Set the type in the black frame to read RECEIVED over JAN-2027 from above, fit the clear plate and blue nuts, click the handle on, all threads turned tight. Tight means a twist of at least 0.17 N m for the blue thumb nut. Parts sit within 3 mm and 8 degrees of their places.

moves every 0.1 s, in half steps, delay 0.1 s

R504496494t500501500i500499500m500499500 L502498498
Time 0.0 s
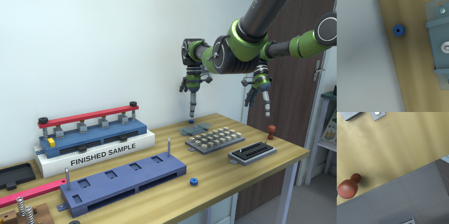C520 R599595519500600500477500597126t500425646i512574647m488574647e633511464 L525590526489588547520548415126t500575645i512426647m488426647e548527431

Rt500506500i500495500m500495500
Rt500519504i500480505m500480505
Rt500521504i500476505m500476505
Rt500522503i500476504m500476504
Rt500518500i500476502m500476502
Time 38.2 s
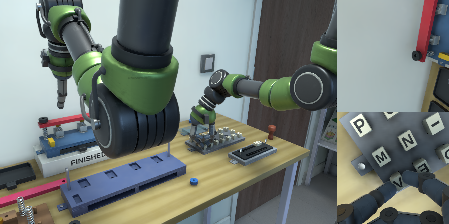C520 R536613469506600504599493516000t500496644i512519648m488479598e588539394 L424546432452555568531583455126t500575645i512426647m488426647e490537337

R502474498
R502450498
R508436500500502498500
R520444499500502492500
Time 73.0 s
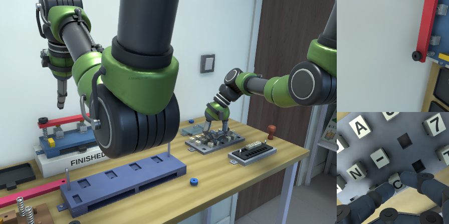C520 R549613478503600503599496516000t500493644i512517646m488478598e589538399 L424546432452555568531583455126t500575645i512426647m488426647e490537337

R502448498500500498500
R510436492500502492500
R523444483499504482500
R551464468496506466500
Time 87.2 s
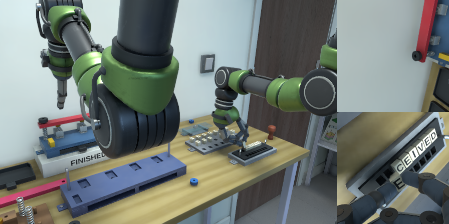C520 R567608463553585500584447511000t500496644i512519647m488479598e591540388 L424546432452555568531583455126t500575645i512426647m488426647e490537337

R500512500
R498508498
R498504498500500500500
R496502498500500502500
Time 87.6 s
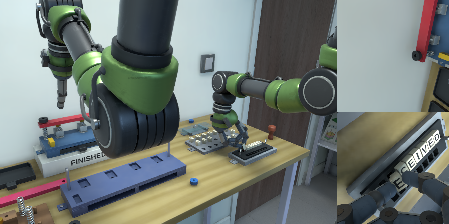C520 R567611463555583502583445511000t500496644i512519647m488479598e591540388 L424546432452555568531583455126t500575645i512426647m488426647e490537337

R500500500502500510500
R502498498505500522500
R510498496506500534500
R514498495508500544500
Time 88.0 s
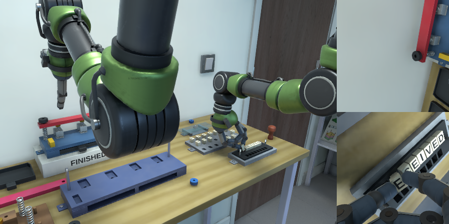C520 R567611463552586503585448511000t500496644i512519647m488479598e591540387 L424547432452555568531583455126t500575645i512426647m488426647e490537337

R518500495508500550500
R518500495510500548500
R514500497508500534500
R508500498505500518500
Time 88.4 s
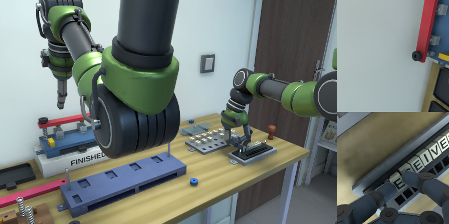C520 R569611463528596507596472509000t500496644i512519647m488479598e595540379 L424546432452555568531584455126t500575645i512426647m488426647e490537337

Rt500499500i500499499
Ri500499498
R502500498i500498497
Rt500502499i500497497
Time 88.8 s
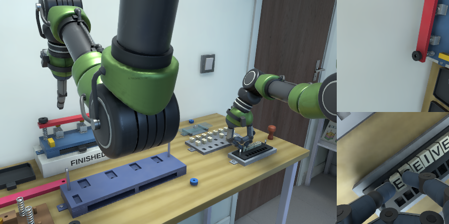C520 R569611463520598509597479508000t500494644i512519647m488478598e596540376 L424547432452555568531583455126t500575645i512426647m488426647e490537338

Rt500496502i500501499
Rt500493503i500503500
Rt500491504i500504502
Rt500497501i500503502
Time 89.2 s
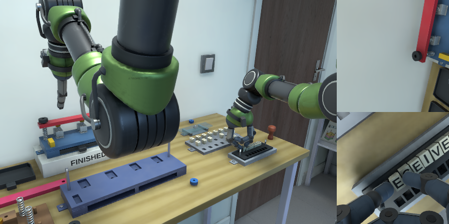C520 R569611463520598509597479508000t500491645i512520645m488478598e596540376 L424546432452555568531583455126t500575645i512426647m488426647e490537338

Rt500503499i500501501
Rt500505498i500499500
hold
Rt500503499
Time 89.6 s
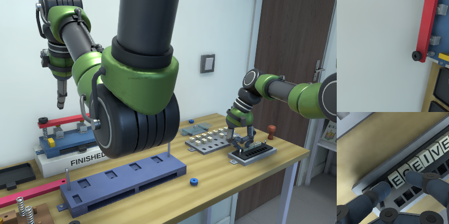C520 R569611463520598509597479508000t500490646i512522647m488478598e596540376 L424547432452555568531583455126t500575645i512426647m488426647e490537338

hold
hold
R500484498502492502500
R500470500504484504500
R498470506504470504500
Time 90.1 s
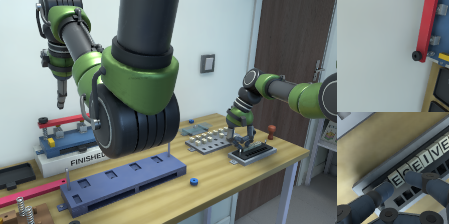C520 R569610463520598509597479510000t500492645i512522647m488478598e596540376 L424546432452555568531583455126t500575645i512426647m488426647e490537338

R497478512506456504500
R493490520506440504500
R491496526508428504500
R490498535508416502500
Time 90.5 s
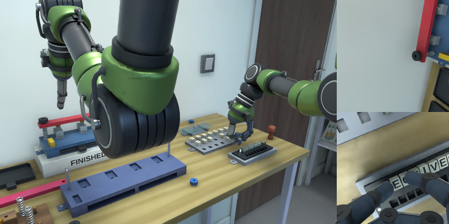C520 R568607465514598517592481535000t500492645i512522647m488478598e595540377 L424546432452555568531583455126t500575645i512426647m488426647e490537337

R490498541510408500500
R486498545510400498500
R484498549510394496500
R482498553512388493500
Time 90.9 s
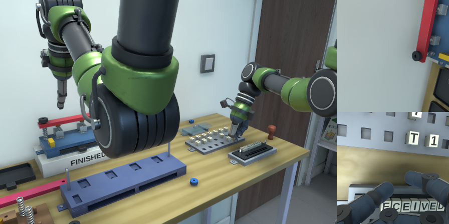C520 R566607473502596527562477575000t500492645i512522647m488478598e594540385 L424546432452555568531583455126t500575645i512426647m488426647e490537338

R483498555512384489500
R481498557511382485500
R479498559507380482500
R479498559505380478500
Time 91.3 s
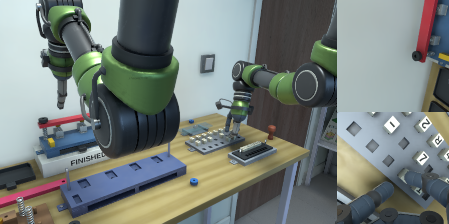C520 R563607482489594531502469595000t500492645i512522647m488478598e591539397 L424546432452555568531583455126t500575645i512426647m488426647e490537337

R479498559501382476500
R479498557497384476500
R479496557495386474500
R480496553493392476500
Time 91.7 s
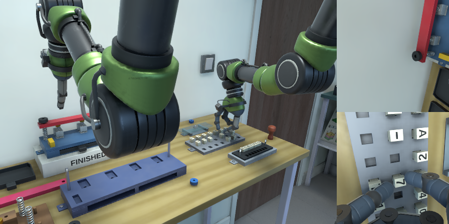C520 R559607492483596521439473574000t500492645i512522647m488478598e585535410 L424546432452555568531583455126t500575645i512426647m488426647e490537337

R482496549491396476500
R484496545489404478500
R486498539489412482500
R490500533491422486500
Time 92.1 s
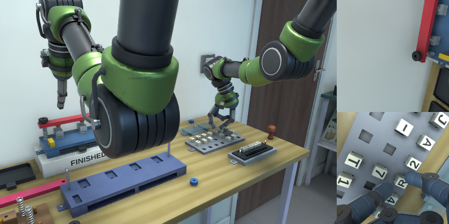C520 R556607501487599507405486528000t500492645i512522647m488478598e578530422 L424546432452555568531583455126t500575645i512426647m488426647e490537337

R491506524491432488500
R493514516494448490500
R496520508494462492500
R498516502496478496500
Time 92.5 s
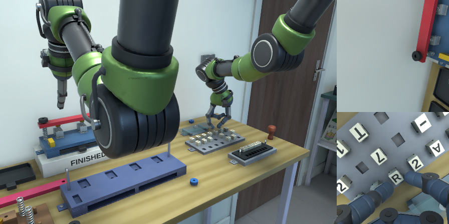C520 R555609505493600498401493492000t500492645i512522647m488478598e574525428 L424546432452555568531583455126t500575645i512426647m488426647e490537337

R500508500
hold
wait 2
R502502496
R502508496
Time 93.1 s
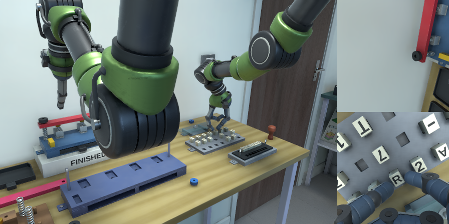C520 R554611505494600496401494485000t500492645i512522647m488478598e573524430 L424546432452555568531583455126t500575645i512426647m488426647e490537337

R500512498
R500510498
R500508498
R502506496
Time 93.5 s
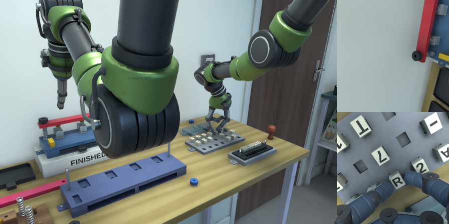C520 R554612505494600496401494485000t500492645i512522647m488478598e573523431 L424546432452555568531583455126t500575645i512426647m488426647e490537337

R502504498
hold
Ri500499500
R500498498
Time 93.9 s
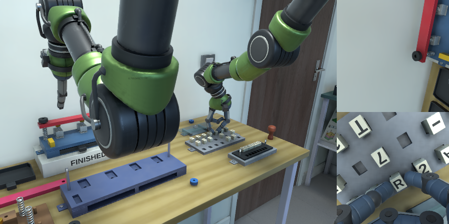C520 R555613505494600496401494485000t500492645i512521647m488478598e572523431 L424546432452555568531583455126t500575645i512426647m488426647e490537337

hold
hold
hold
hold
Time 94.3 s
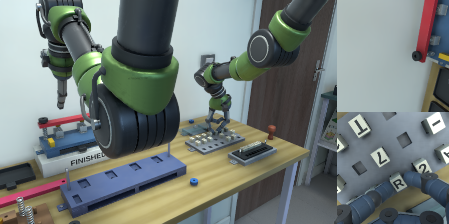C520 R554614505494600496401494485000t500492645i512521647m488478598e572523431 L424546432452555568531583455126t500575645i512426647m488426647e490537337

R500496498
hold
hold
hold
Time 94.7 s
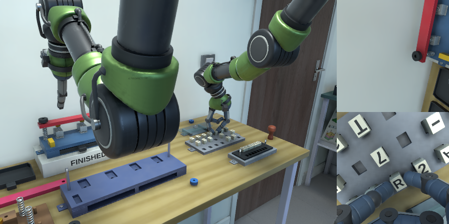C520 R554613505494600496401494485000t500492645i512521647m488478598e572523431 L424546432452555568531583455126t500575645i512426647m488426647e490537337

Rt500503498i500497500
hold
hold
Rt500503499i500497500
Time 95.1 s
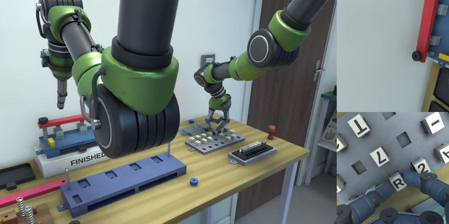C520 R554613505494600496401494485000t500494644i512520647m488478598e572523431 L424546432452555568531583455126t500575645i512426647m488426647e490537337

Rt500504499i500495499
Rt500505499i500493499
Ri500492498
Rt500505498i500490497
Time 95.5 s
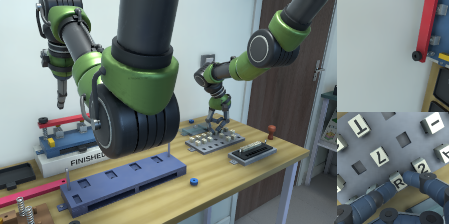C520 R554613505494600496401494485000t500495644i512519647m488478598e572523431 L424546432452555568531583455126t500575645i512426647m488426647e490537337

Ri500490496
hold
hold
R502472498
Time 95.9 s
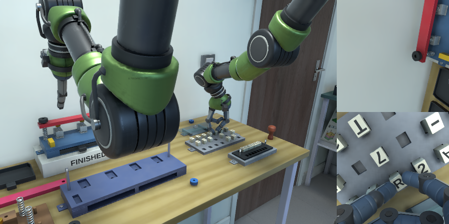C520 R554613505494600496401494485000t500495644i512519647m488479598e572523431 L424546432452555568531583455126t500575645i512426647m488426647e490537337

R502448496502502502500
R502436494504508504500
R504444490506518506500
R505460486506534508500
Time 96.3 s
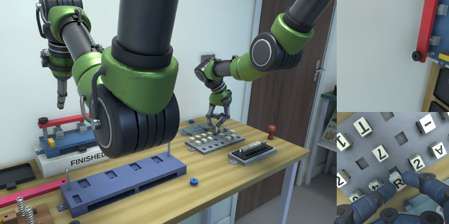C520 R554607505494600497401493486000t500495644i512519647m488479598e574525428 L424547432452555568531583455126t500575645i512426647m488426647e490537337

R505478480507548512500
R509490472507564516500
R510496463509574520500
R512498455511586522500
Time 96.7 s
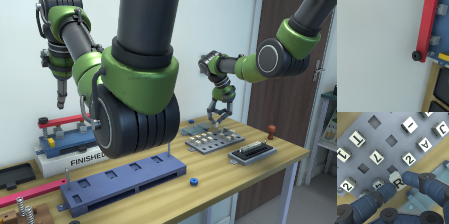C520 R555602503488599504401487509000t500495644i512519647m488479598e577529423 L424546432452555568531583455126t500575645i512426647m488426647e490537337

R514500447511592523500
R513500441513600523500
R515500437513606523500
R513498435513614519500
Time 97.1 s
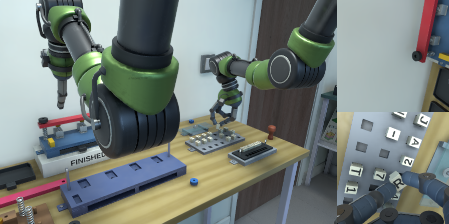C520 R557602495481596519421473555000t500495644i512519647m488479598e583534413 L424546432452555568531583455126t500575645i512426647m488426647e490537337

R515498433511618518500
R513500431511620516500
R513500429511622512500
R513500431510622508500
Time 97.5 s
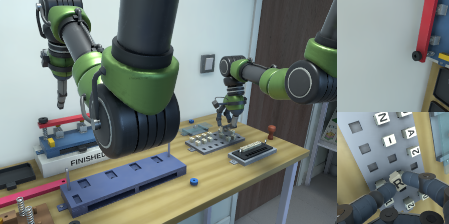C520 R559602485489592537473462588000t500495644i512518647m488479598e588538399 L424546432452555568531583455126t500575645i512426647m488426647e490537337

R513498431510622504500
R511500435508618498500
R509500439508616496500
R509500443506610492500
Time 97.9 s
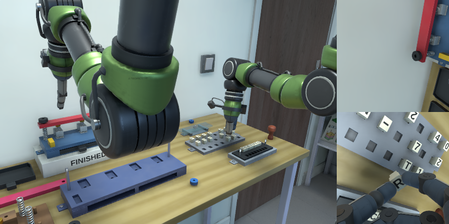C520 R561602475515590541536456582000t500495644i512518647m488479598e592540386 L424546432452555568531583455126t500575645i512426647m488426647e490537337

R510500447504604490500
R508498456502594490500
R506500462500586490500
R505506470498576490500
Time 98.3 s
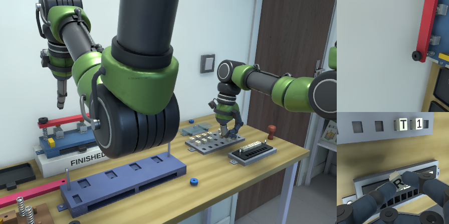C520 R563602466541587526573451547000t500495644i512518647m488479598e594540383 L424546432452555568531583455126t500575645i512426647m488426647e490537338

R505512476498564490500
R503520484498548492500
R504526490498532494500
R502520494498518496500
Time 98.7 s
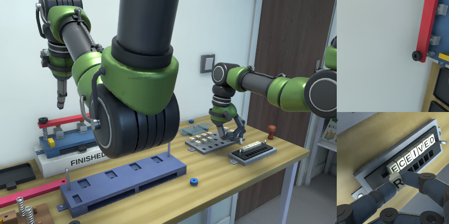C520 R564604461553585507583447517000t500495644i512518647m488479598e592540385 L424546432452555568531583455126t500575645i512426647m488426647e490537337

hold
hold
R502500498
hold
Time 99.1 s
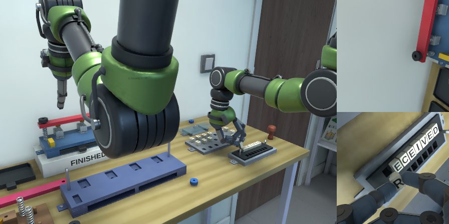C520 R564607461554584502583446511000t500495644i512518647m488479598e591540387 L424546432452555568531583455126t500575645i512426647m488426647e490537337

hold
hold
hold
R502500500
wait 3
R500508500498500500500
R500514500496500500500
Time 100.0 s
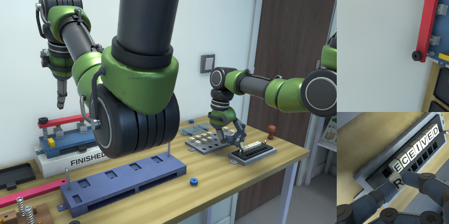C520 R564607461554584502583446511000t500495644i512518647m488479598e591540387 L424546432452555568531583455126t500575645i512426647m488426647e490537337

R500518500
R500514500
R500510500
R498506500
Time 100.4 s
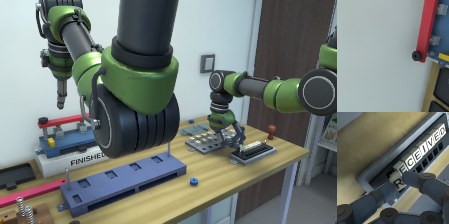C520 R564610461554584500583446512000t500495644i512518647m488479598e591540388 L424547432452555568531583455126t500575645i512426647m488426647e490537337

hold
R496502498
R500500498500500510500
R504498498503500522500
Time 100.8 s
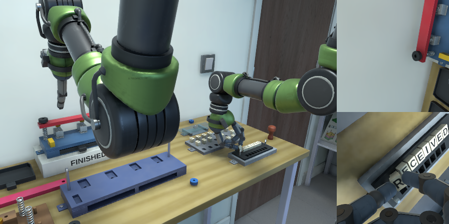C520 R564611461554584500583446512000t500495644i512518647m488479598e590540389 L424546432452555568531583455126t500575645i512426647m488426647e490537337

R510498498506502536500
R516500495508502544500
R518500495510500548500
R520502495510500548500
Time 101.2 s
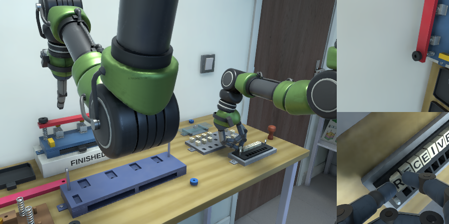C520 R565611461537593502592463510000t500495644i512519647m488479598e593540384 L424546432452555568531583455126t500575645i512426647m488426647e490537337

R514500497508500534500
R508500498
R502498500502500506500
hold
